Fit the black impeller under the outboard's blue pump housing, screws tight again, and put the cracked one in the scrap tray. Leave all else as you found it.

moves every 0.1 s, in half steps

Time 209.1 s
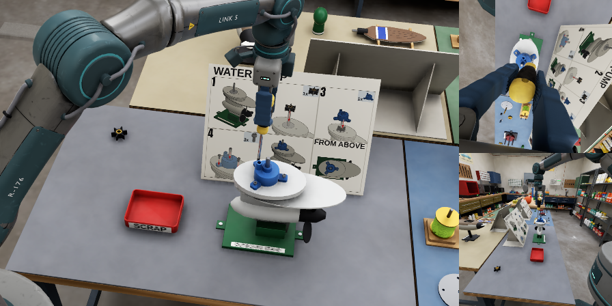C546 R525706479501600500508500600031e455627416

R486506503500384502500
R486506500500384502500
R486506499500384502500
R488506496498384504500
R488506496497384503500
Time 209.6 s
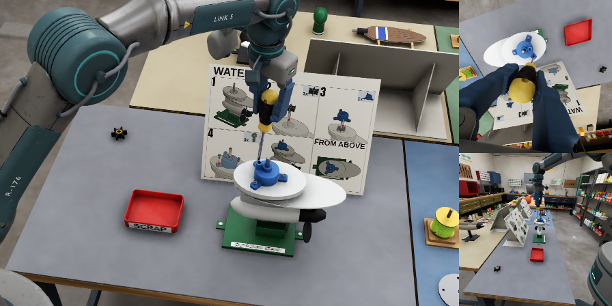C546 R523706479500600501415499553031e454626416

R488506492498384501500
R488506490498384501500
R491506488498384500500
R494506488498384500500
R497506487498384500500
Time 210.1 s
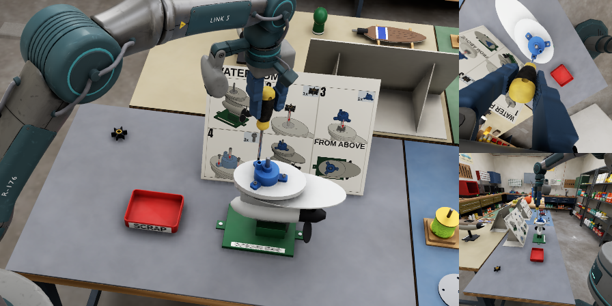C546 R521706477500600501414500449031e452624414

R499506487498384499500
R501506488498384499500
R504506489499384498500
R506506490499384498500
R507506494499386498500
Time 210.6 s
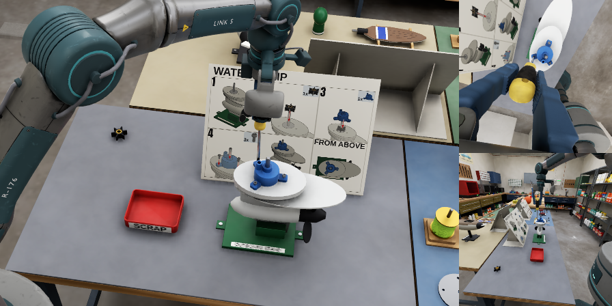C546 R523706475498600501505501400031e453624413

R504504498498394496500
R498494498499432496500
R497486497501482498500
R492484498501544498500
R487490500501592498500
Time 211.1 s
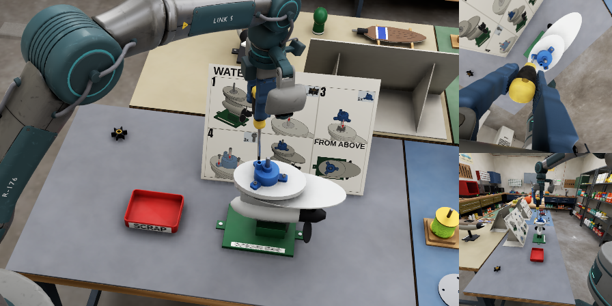C546 R523705474500600500520500402031e453623413

R487494507500610500500
R489496509500614500500
R493498509500614502500
R494496508501614502500
R496496509500614500500
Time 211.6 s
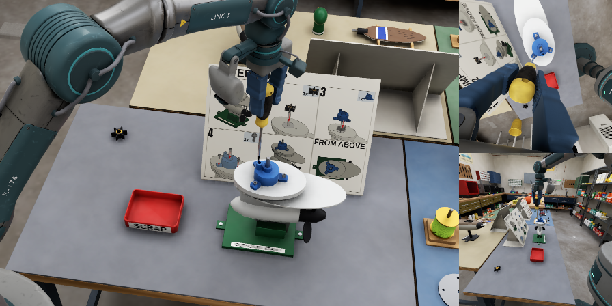C546 R521704477499600500423499436031e452623414

R497496508501614499500
R497498508501614498500
R503498508500614500500
R505498507500614500500
R506498504502614500500
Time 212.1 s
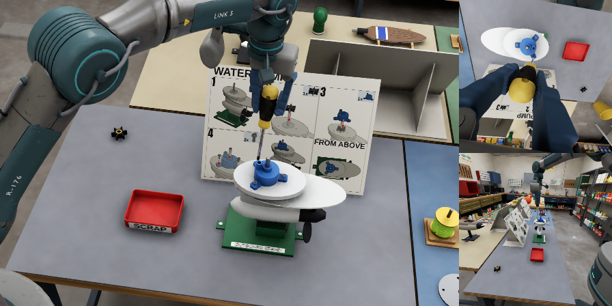C546 R523705479499600500408499539031e454626416

R506496500502614499500
R508494498502614499500
R507496496501614499500
R508498496500614500500
R507498494500614500500
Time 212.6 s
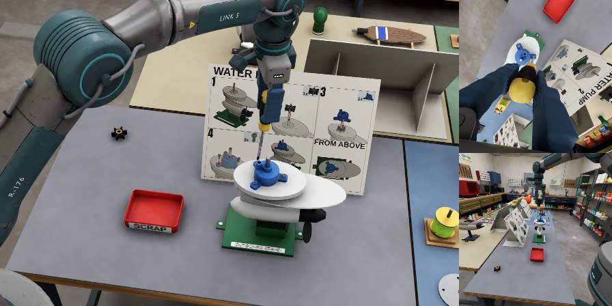C546 R526705479499600501491499600031e455627416

R504498493500616498500
R500496490500616498500
R498494490500614498500
R498496487500614500500
R498498488500606500500
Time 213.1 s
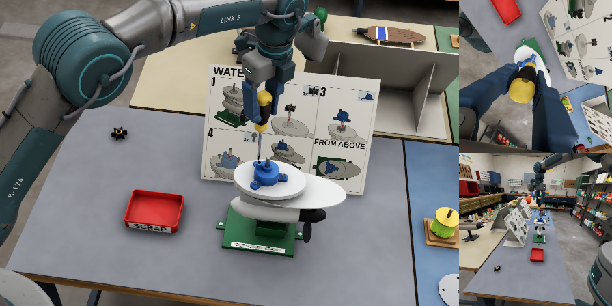C546 R527705476500600501584500554031e455626415

R496496492500566500500
hold
R496496500498504499500
hold
R496498499500500500500
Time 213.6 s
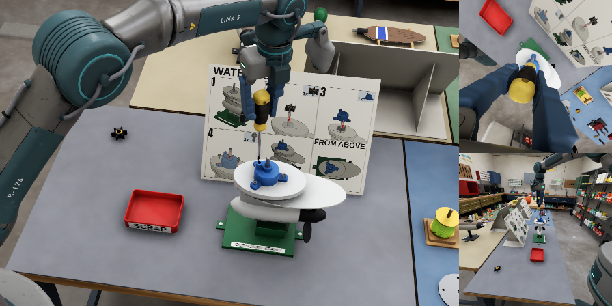C546 R526704476500600500593500536031e455626415

hold
R496498499
R496506499
R496514500500492500500
R497510503500452500500
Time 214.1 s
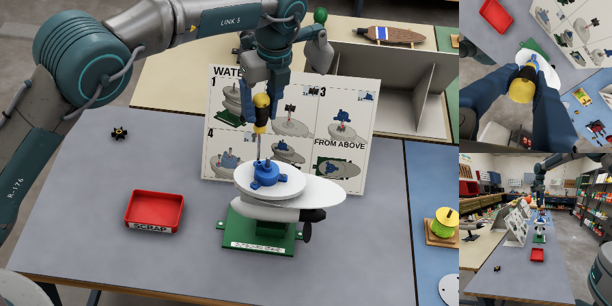C546 R526706476500600500590500543031e455626415

R497506507500410500500
R492506509500390500500
R489506509500386500500
R492506509500386503500
R488506508499384503500
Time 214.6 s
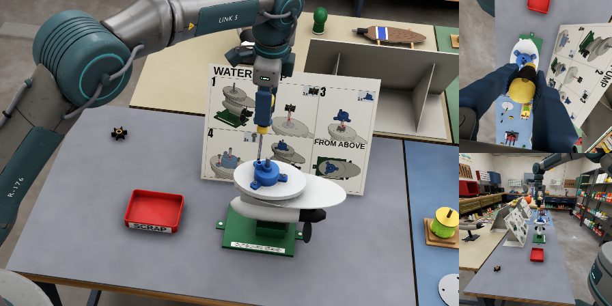C546 R526706479500600500510500600031e455627416

R486504503500384502500
R486504502500386502500
R486504499500386502500
R486504496499384502500
R486504495499384502500
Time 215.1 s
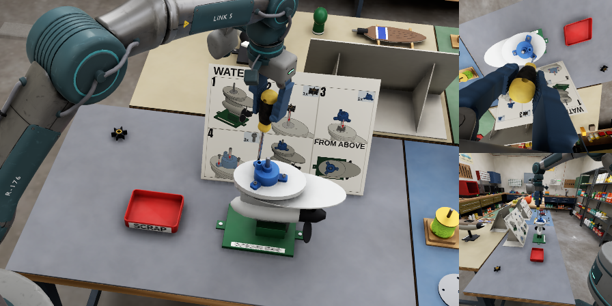C546 R523706479501600501416500555031e454626416

R488504492498394501500
R494504492499434503500
R496504495499476502500
hold
hold
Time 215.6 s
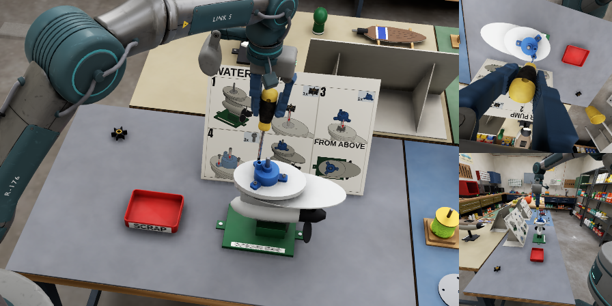C546 R522706479500600501402500517031e453625415

R495484497
R493462497
R486438492507504505500
R469434485518508509500
R447466478531516514500
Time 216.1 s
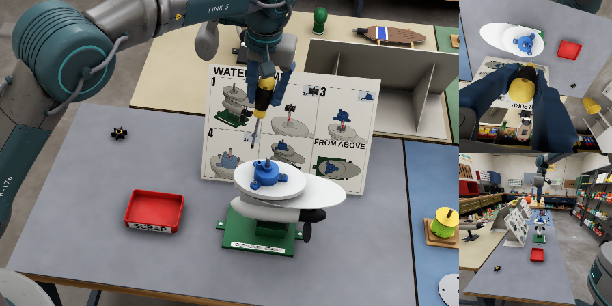C546 R518695477495599510403493521031e450620411

R429502476541526520500
R423524472544536520500
R424530472542542518500
R425538471538550517500
R426544470533556514500
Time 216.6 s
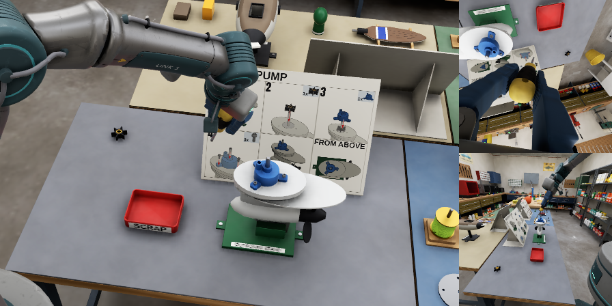C546 R499703470492587549420464549031e436605392

R425554465526562508500
R422562464515568505500
R423576459504568501500
R430578457496560500500
R453558467491540501500
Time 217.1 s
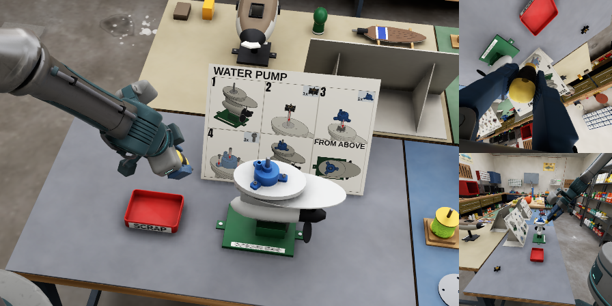C546 R480723459522583552460459582031e419599384

R473532479492522500500
R484520490492512500500
R486516491492510500500
R484518489494510499500
R484518489494510499500
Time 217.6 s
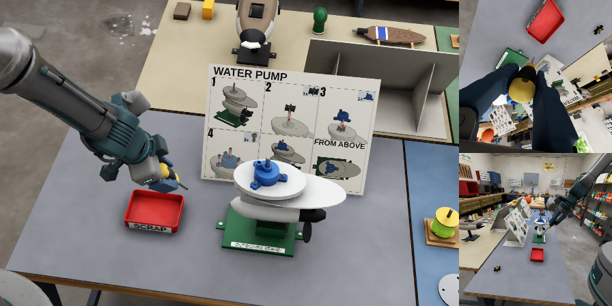C546 R475729456528586543471465589031e417599386

R484518489494510499500
R485518492494510499500
R485518492494512499500
R474530483486514498500
R463544474476520497500
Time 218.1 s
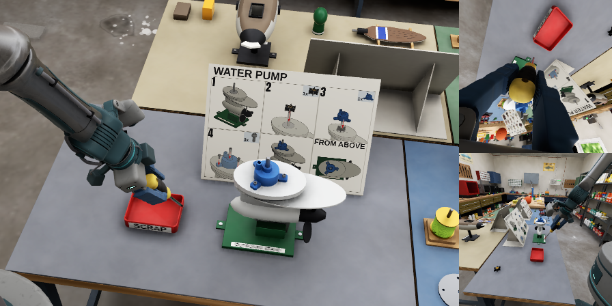C546 R471736453534589531482474595031e417599390

R456552472468524497500
R456560473468524498500
R465558478472520499500
R477558479480514499500
R486556488488506500500
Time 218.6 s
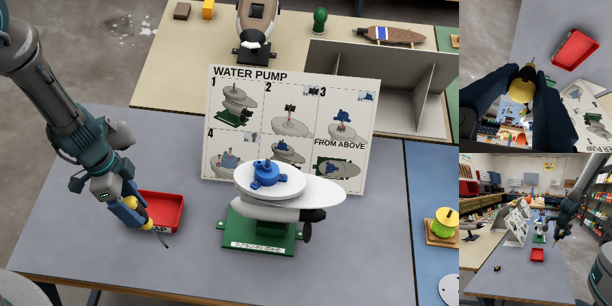C546 R462752447539592502499499600031e419606408

R494550492496502500500
R496546496
R490536502
R480524510
R470518512500500502500
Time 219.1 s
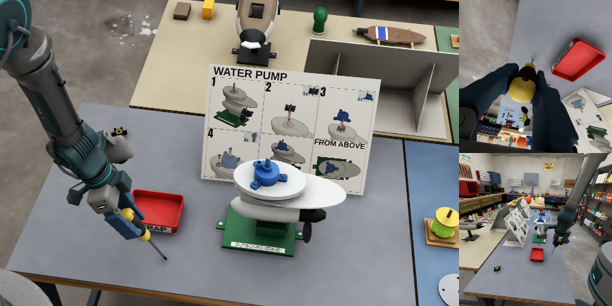C546 R459762448540592500500501600031e422613420

R458524508
R448534504
R446540500504500506500
R446544498502500506500
R448550496500500506500
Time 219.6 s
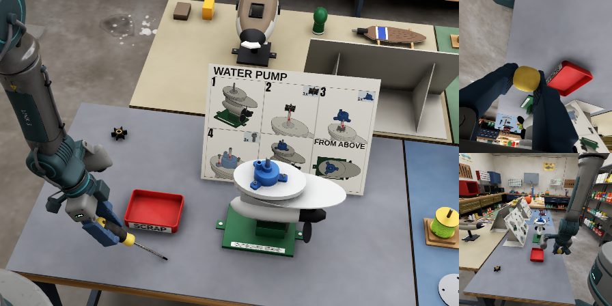C546 R445772449538593500500500600031e417618430

R452556496
R462560498500500506500
R470560498
R478556498500500506500
R484548500
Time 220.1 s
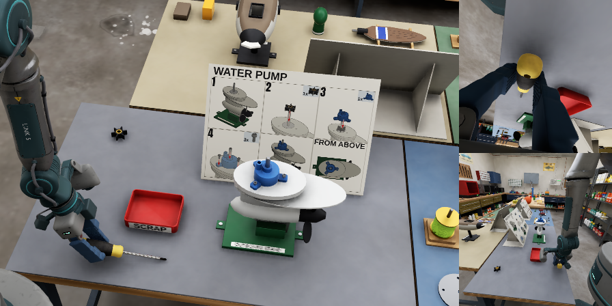C546 R437788449536593500500500600032e414632445

R490538498502500504500
R494524496502500504500
R498510496
hold
hold
R502498498500500502519
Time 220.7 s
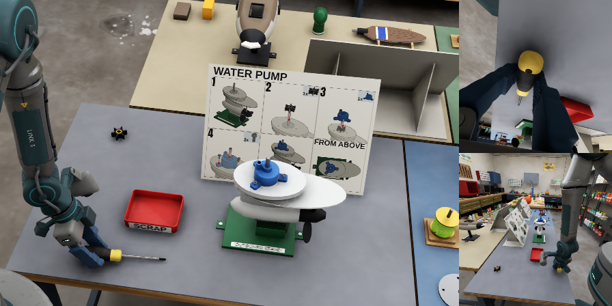C546 R436793449535594500500500600031e414638449

hold
hold
hold
hold
hold
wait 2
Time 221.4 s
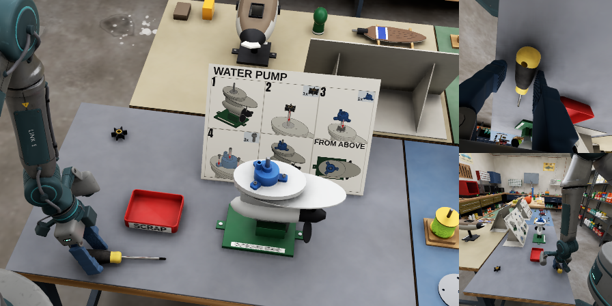C546 R436793449534594500500500600050e415638449

R502500496
R504500496
hold
hold
hold
R498480502
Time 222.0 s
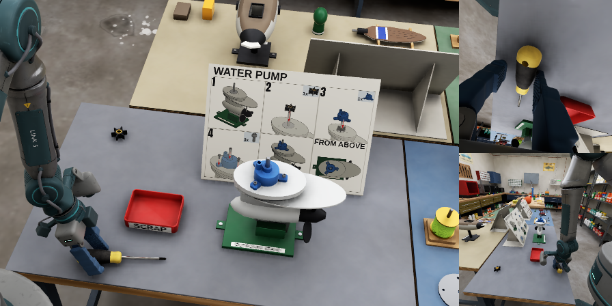C546 R437793448534594500500500600050e415638449

R498460506
R500438504
R508424502504504502525
R534420510516512510500
R562426519526518518500
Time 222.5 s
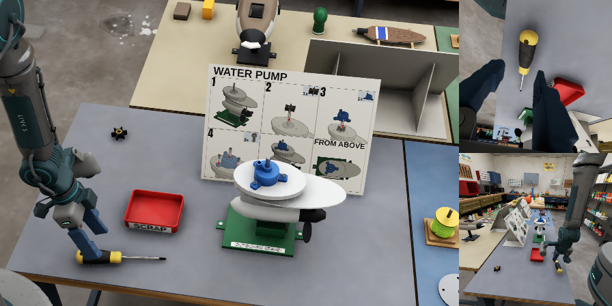C546 R439777451531595504504494600062e416622434

R583434524529520520500
R592440528528518519500
R596438529525514516500
R598436529521510514500
R586444525514504509500
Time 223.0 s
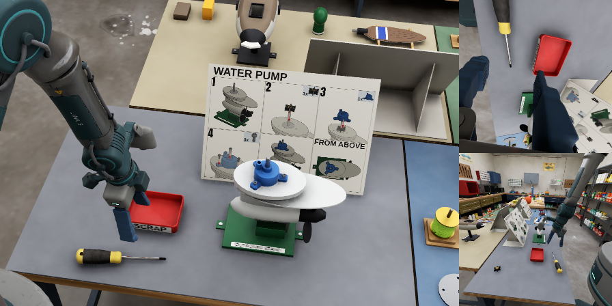C546 R464760459516596525521472594075e431611412

R567458518507500504500
R555464515
R555462515502498500500
R573452521499494496500
R595442524494492493500
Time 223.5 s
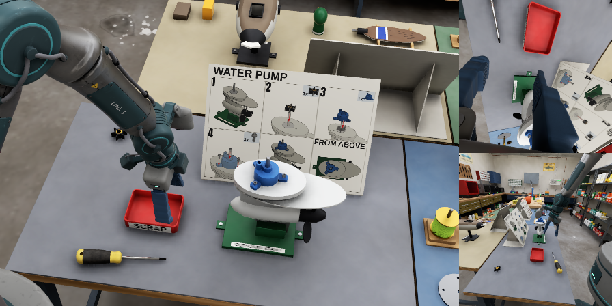C546 R482748464514595528519470593075e436610406

R604438525487492489500
R605436524480494484500
R607434524475496476500
R608434523472498470500
R603438522472500466500
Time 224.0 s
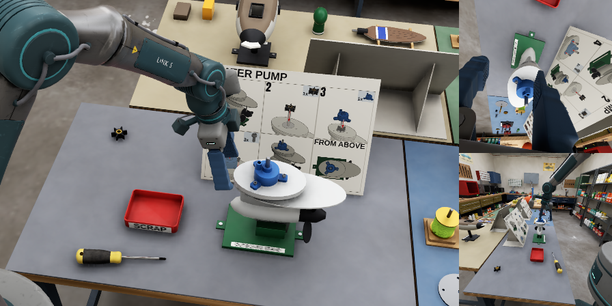C546 R512731471528595510511486598075e440614409

R592440521475502465500
R569452517482504468500
R546466512487504475500
R521482505492502487500
hold
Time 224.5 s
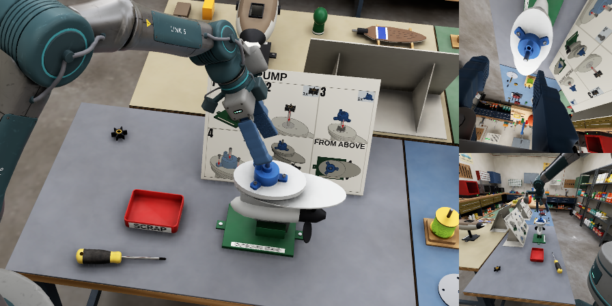C546 R529721475549587494512500599075e443619416

R496498500
hold
hold
hold
R496498498
R494498499
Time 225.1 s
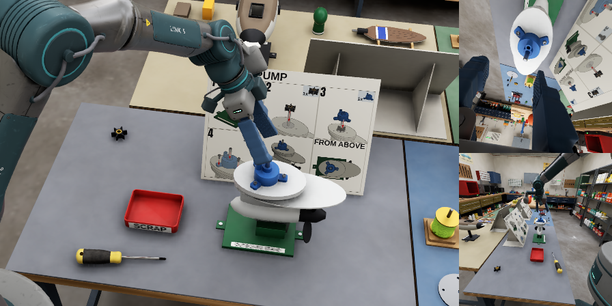C546 R529721475549587494512500599075e443619416

R494498501
hold
hold
hold
R502516500
